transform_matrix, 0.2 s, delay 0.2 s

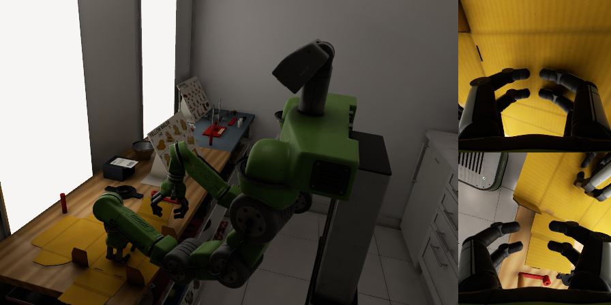R 485 -147 97, 12 12 -98, 88 45 16, 42, tips 18 -29 131, 18 29 131, -18 29 131, -18 -28 131. L 567 2 7, 0 -32 -95, 4 95 -32, 13, tips 19 14 130, 18 -15 131, -18 -15 130, -18 15 131. Base. Camera -18 826 848, 26 -88 -40, -95 -32 8
right matrix: -0.468 0.876 0.122 0.485 0.882 0.454 0.122 -0.147 0.052 0.165 -0.985 0.097; gripper: 0.042; thumb: 0.018 -0.029 0.131; index: 0.018 0.029 0.131; middle: -0.018 0.029 0.131; ring: -0.018 -0.028 0.131
left matrix: -0.999 0.038 0.002 0.567 0.035 0.948 -0.317 0.002 -0.014 -0.317 -0.948 0.007; gripper: 0.013; thumb: 0.019 0.014 0.130; index: 0.018 -0.015 0.131; middle: -0.018 -0.015 0.130; ring: -0.018 0.015 0.131
base: 0.000 0.000 0.000

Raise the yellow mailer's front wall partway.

right matrix: -0.681 0.728 0.079 0.466 0.730 0.666 0.150 -0.135 0.057 0.160 -0.986 0.095; gripper: 0.017; thumb: 0.018 -0.015 0.131; index: 0.018 0.016 0.131; middle: -0.018 0.016 0.131; ring: -0.018 -0.017 0.131
left matrix: -0.999 0.034 -0.010 0.563 0.036 0.941 -0.338 0.003 -0.002 -0.338 -0.941 -0.007; gripper: 0.020; thumb: 0.018 0.021 0.134; middle: -0.018 -0.015 0.131; ring: -0.018 0.016 0.132
